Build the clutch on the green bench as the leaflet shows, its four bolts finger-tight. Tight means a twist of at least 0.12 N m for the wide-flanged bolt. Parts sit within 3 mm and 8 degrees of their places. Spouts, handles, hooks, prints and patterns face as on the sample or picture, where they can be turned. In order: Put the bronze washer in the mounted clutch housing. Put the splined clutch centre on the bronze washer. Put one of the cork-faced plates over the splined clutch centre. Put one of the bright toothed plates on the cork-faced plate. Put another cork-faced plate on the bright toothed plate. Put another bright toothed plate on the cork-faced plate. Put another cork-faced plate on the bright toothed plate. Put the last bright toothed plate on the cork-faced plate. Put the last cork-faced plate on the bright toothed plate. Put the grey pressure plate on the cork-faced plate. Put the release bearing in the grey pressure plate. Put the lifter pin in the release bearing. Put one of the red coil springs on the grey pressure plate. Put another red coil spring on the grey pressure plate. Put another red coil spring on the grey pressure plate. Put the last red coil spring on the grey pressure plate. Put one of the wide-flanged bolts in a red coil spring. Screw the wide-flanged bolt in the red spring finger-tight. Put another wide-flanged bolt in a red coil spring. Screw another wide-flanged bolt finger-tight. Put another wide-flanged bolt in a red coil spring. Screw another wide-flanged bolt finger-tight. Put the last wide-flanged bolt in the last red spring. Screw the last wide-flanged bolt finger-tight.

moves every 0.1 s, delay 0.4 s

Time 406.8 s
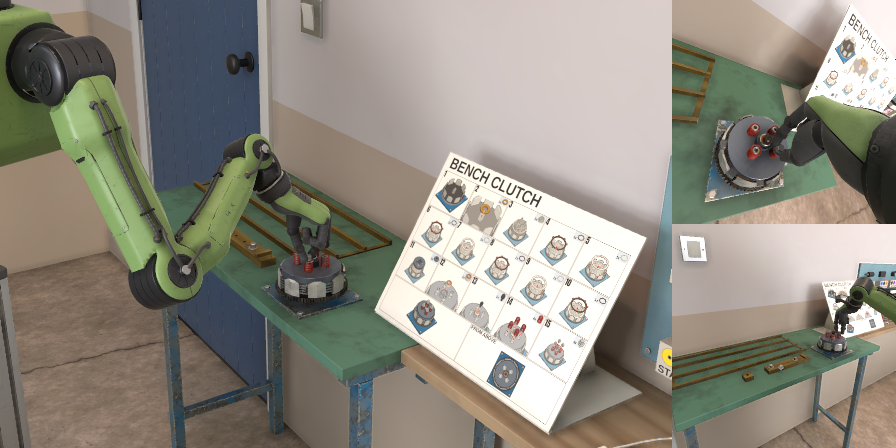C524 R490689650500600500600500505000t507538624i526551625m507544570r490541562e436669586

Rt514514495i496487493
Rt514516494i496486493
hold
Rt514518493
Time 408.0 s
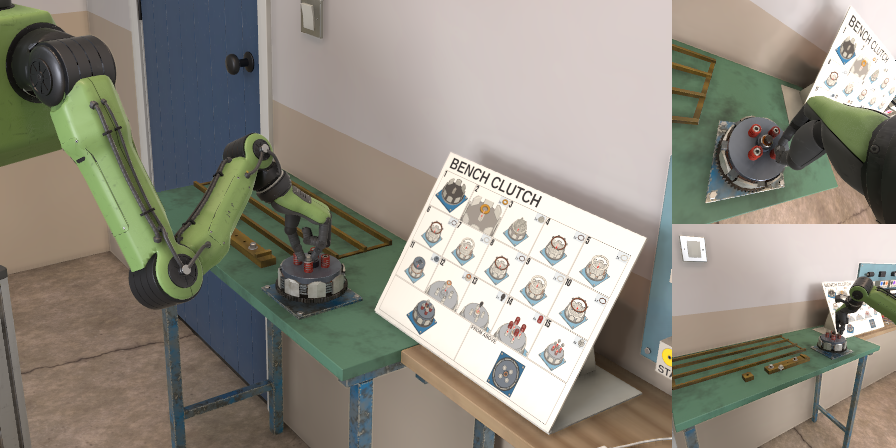C524 R490689651500600500600500506004t514532624i516558625m507545571r490541562e436669587

Rt496508499i503493499
Rt506511498i496489497
Rt512514497i492484495
Rt515510499i494488496
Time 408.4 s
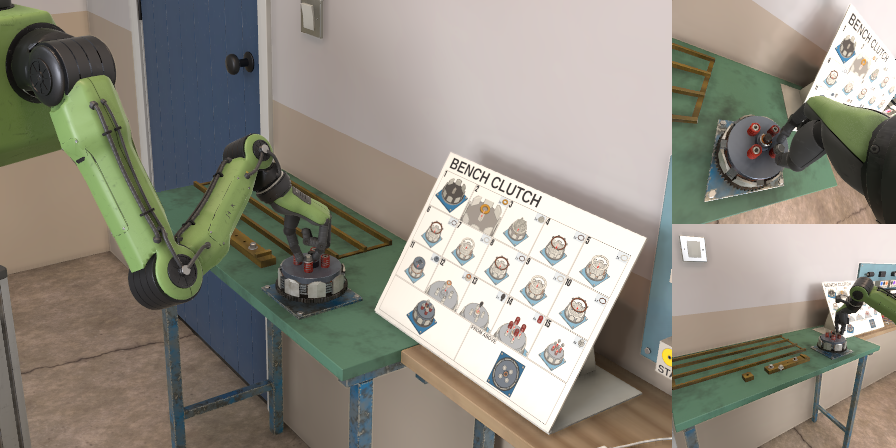C524 R490690650500600500600500505005t510532624i523559625m507545571r490541562e436669586

Rt515510498
Rt514512497i497489495
Rt513514495i497487494
Rt512515494i497486493
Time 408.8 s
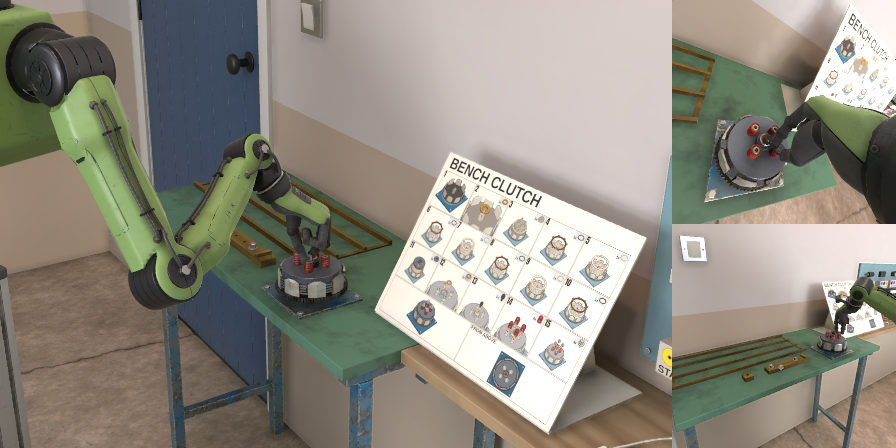C524 R490689650500600500600500505000t507538624i525552625m507545571r490541562e436669586

Rt512517493i497485492
Ri497484492
Rt511519493
hold
Rt507519493
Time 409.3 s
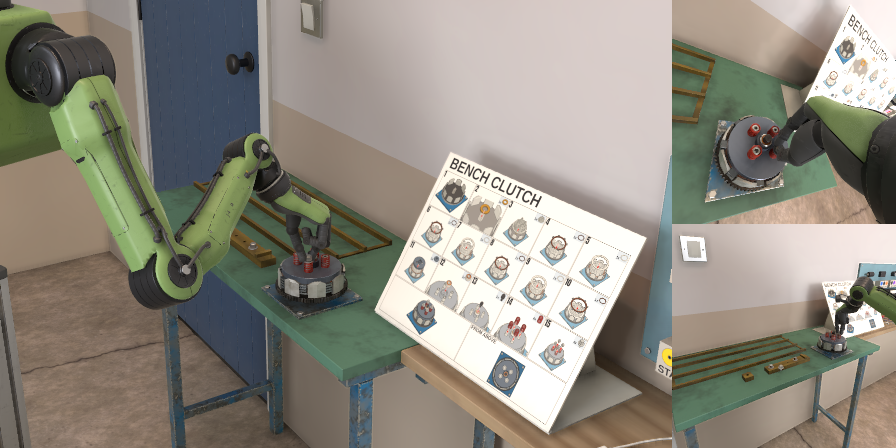C524 R490689651500600500600500506000t511536625i522553626m507545571r490541562e436669587

Rt507512496i502490496
Rt508501498i500501499
Rt508496500i499507500
Rt506496500
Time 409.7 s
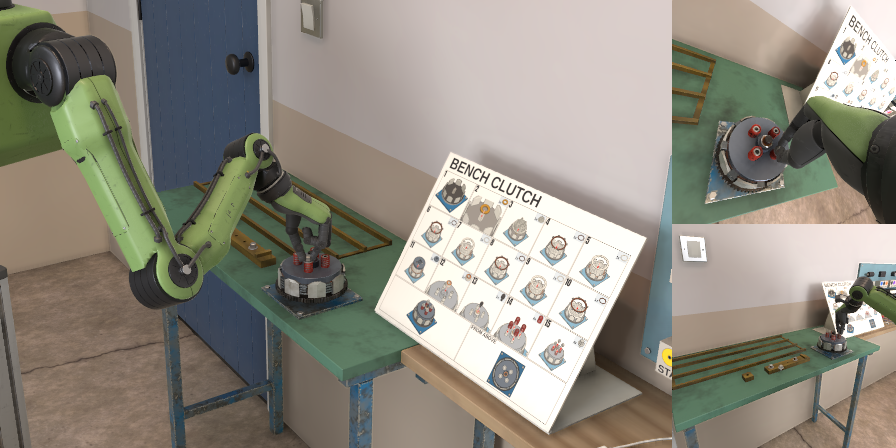C524 R490689651500600500600500506000t510534624i516554625m507545571r490541562e436669587

Rt501498500
Ri501501500
Rt498500500
Rt500500501i499500500
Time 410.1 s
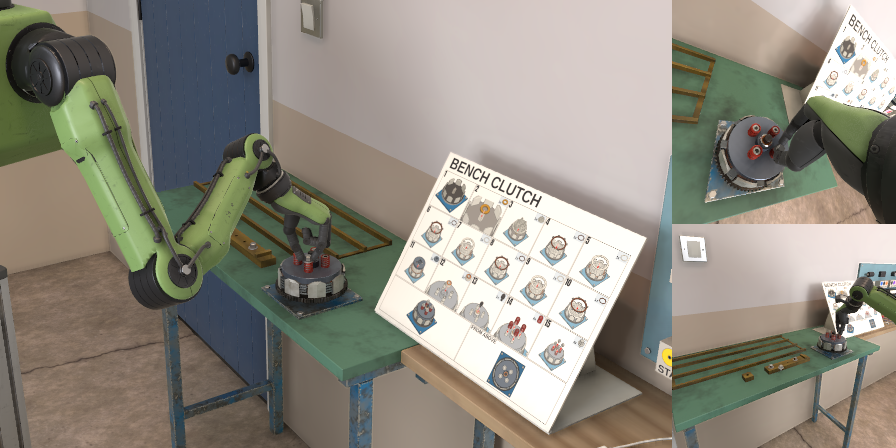C524 R490689651500600500600500506005t517532624i516559625m507545571r490541562e436669586

Rt499501500i498501500m500499502r500499502
Rt499501500m499499504r500499504
hold
Rt499504500i500497500
Rt500504500
Rt500504500i500497500
Rt500499500i500496500
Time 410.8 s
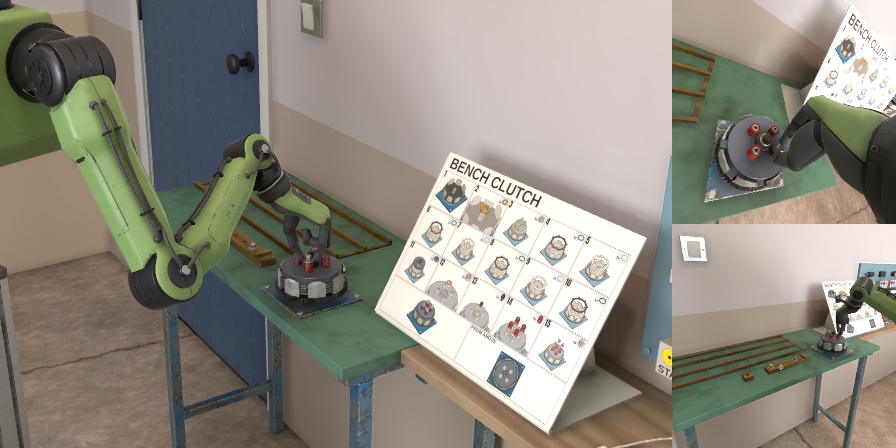C524 R490689650500600500600500505007t516531624i515562625m507544573r490540565e436669586

Rt500504499i500498499m500500499
Rt501511497i501492497m500500497r500500497
Rt502517494i503487494
Rt502517494i502486495m500500497r500500497
Rt502517494i502486495m500500497r500500497
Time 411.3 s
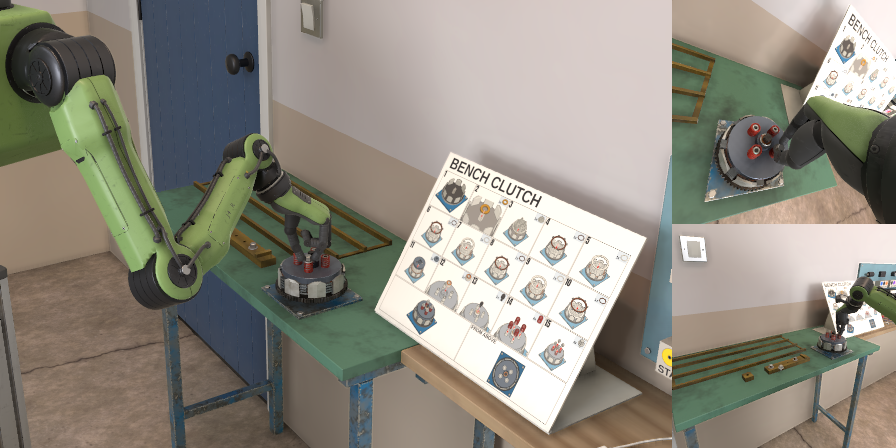C524 R490689650500600500600500505004t515532625i516559626m506544575r490540566e436669586

Rm500500497r500500497
Rm500500497r500500497
Rm500500497r500500497
hold
Rt503516495m500500497r500501497
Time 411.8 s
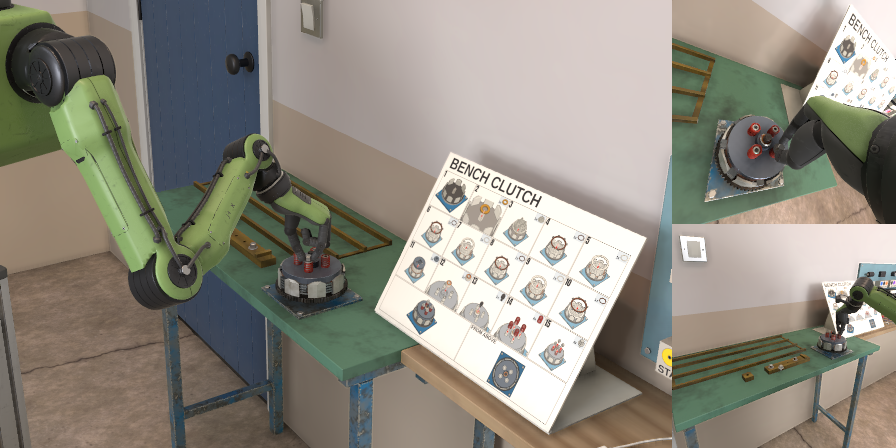C524 R490689650500600500600500505001t514535624i516557625m506544571r490540562e436669586

hold
Rm500500497
Rm500500497r500501499
hold
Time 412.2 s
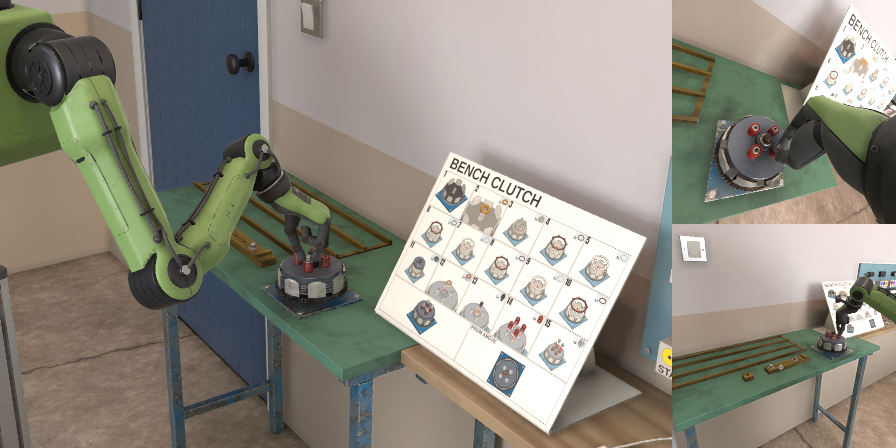C524 R490689650500600500600500506001t514535624i516557625m506544567r490540559e436669586

hold
hold
hold
hold
